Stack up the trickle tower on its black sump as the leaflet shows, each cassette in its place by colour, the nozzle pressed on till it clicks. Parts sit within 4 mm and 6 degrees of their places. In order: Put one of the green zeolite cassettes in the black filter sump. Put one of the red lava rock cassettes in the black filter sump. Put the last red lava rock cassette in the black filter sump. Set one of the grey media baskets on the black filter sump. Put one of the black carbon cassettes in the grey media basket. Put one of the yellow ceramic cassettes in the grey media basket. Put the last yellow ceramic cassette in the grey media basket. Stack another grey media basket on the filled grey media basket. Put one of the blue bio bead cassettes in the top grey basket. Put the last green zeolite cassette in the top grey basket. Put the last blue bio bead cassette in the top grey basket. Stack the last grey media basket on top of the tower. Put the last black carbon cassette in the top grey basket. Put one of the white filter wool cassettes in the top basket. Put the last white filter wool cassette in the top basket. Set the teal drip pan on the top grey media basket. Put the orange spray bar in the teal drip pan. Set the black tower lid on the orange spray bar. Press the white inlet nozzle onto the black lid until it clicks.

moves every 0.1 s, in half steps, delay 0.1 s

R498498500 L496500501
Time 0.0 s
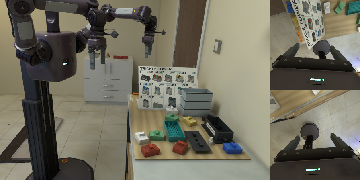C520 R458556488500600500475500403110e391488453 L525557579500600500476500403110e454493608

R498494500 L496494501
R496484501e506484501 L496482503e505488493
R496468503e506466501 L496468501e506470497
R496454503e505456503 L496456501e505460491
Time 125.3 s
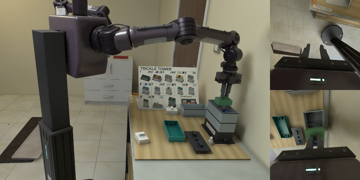C520 R619590488500600501600500505011e550509459 L451565606500600501517501401034e377487609

R498514498
R498530498498500500500
R496538501
R496538501
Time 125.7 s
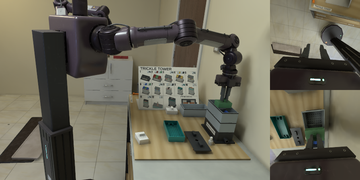C520 R620595488500600500600500505011e551511461 L451565606500600501517501401034e377487609

R496536499
R496534499
R494530499
R494522501
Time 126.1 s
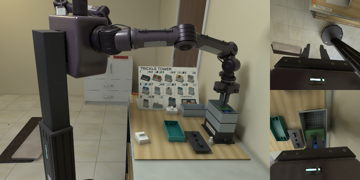C520 R620604488500600500600500505011e551515461 L451565606500600501517501401034e377487609

R494512499
R496502499
hold
hold
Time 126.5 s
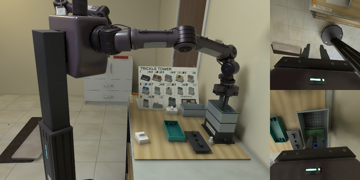C520 R620606488500600500600500505011e552517461 L451565606500600501517501401034e377487609

R496498499500498500523
hold
hold
hold
hold
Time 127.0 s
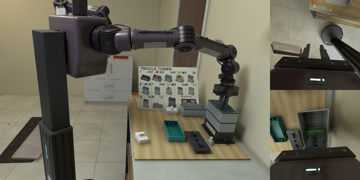C520 R620606488500600500600500506017e552517461 L451565606500600501517501401034e377487609

hold
R496496501
R496482501
R494466499
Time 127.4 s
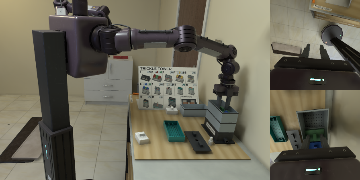C520 R620606488500600500600500506034e552517462 L451565606500600501517501401034e377487609

R494454499
R496450499
R496456499
R494468499
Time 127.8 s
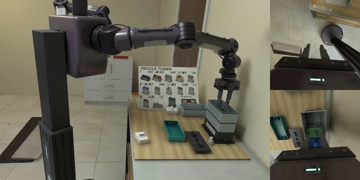C520 R620598488500600500600500506034e551513461 L451565606500600501517501401034e377487609

R494484499
R496494499
hold
hold
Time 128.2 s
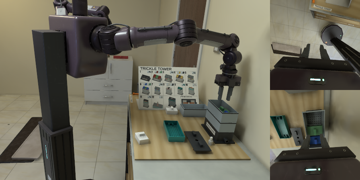C520 R619594488500600500600500506034e551511460 L451565606500600501517501401034e377487609

hold
B504505499
B512514499
B521524499
